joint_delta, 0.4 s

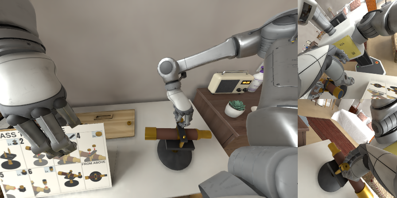R joints 112 76 -117 120 -47 89 43, 357 -267 227, 0 0 -100, -100 -8 0, 21, tips 16 32 134, 27 69 135, 7 68 134, -11 47 60. L joints 96 58 -40 127 160 -89 -53, 304 96 403, 0 0 -100, 94 35 0, 59, tips 12 -14 134, 26 -89 135, 7 -89 135, -11 -44 72. Torso joints 636. Base. Head -21 39. Camera 134 -31 586, 72 -28 -63, -36 -93 0

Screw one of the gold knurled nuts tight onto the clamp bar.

R497509497497507496512484t501523492i497488496m500490496r500500500 L501499500500500500501501t500500500i500500500m500500500r501500500 B500500500 E500500
